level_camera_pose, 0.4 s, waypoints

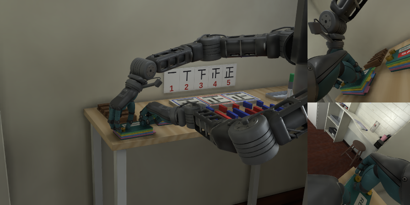R -101 499 1276, -1 100 -1, -73 -2 -68, 27, tips 15 26 124, 24 68 126, 7 68 125, -10 40 66. L -24 504 1332, -58 74 34, 63 67 -38, 0, tips 15 -49 122, 25 -50 126, 7 -51 126, -10 -41 62. Base. Camera 541, 0 30 95, 100 -2 0
R475625569499600499427498432027t500500500i500500500m500500500r500500500 L494626583442574534563567462000t500500500i500500500m500500500r500500500 B500500500

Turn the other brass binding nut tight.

R475625569499600499427498431025t500502501i500496500m500498501r500500498 L494628583443575534564567462000i497507498m500506497
